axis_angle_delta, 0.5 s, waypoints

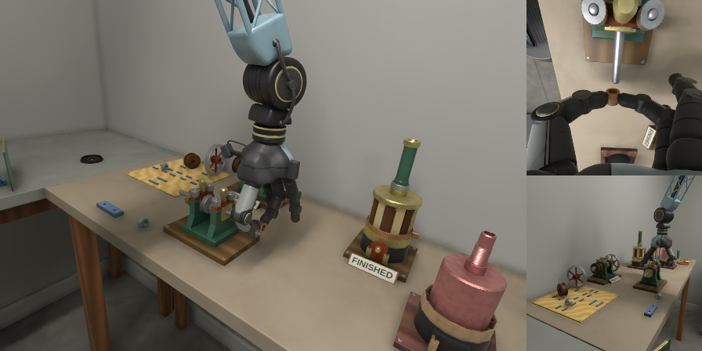R 552 -275 943, 0 0 -100, 98 -18 0, 14, tips 0 -22 157, 30 94 176, 0 16 159, -30 95 176. Base. Camera 68 -464 1253, 87 35 -36, 40 -91 9

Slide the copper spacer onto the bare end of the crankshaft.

position: 0.1 0.4 -0.3; rotation: -0.30 0.20 -0.93 0.7; gripper: 0.0; thumb: 0.0 0.5 -0.2; index: 0.0 0.0 0.0; middle: 0.0 -0.7 -0.3; ring: 0.0 0.0 -0.1
base: 0.0 0.0 0.0
